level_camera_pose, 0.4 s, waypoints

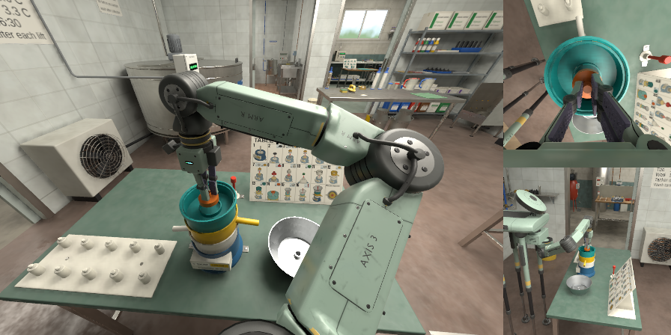R -119 313 326, 0 100 0, 23 0 97, 14. Base. Camera 588, 0 58 81, 100 0 0
R470578332500600500523500597014 B500500500

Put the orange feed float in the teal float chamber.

R470585332500600500523500597008
